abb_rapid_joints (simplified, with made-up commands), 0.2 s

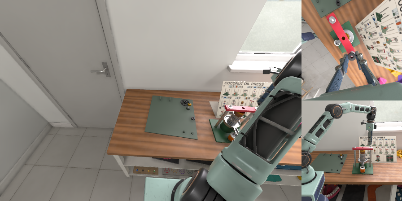R joints 43 45 -6 57 5 78 -122, 470 -450 285, 1 1 -100, 96 -28 0, 27. Torso joints 400. Base. Camera 1 139 738, 70 4 -71, 6 -100 0
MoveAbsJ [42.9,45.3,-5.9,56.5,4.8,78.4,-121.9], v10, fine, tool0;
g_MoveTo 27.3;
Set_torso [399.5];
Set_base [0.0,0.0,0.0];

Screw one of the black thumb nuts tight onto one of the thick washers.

MoveAbsJ [43.2,45.8,-6.0,56.2,4.7,77.9,-122.1], v40, fine, tool0;
g_MoveTo 18.4;
Set_base [-0.1,-0.1,0.0];
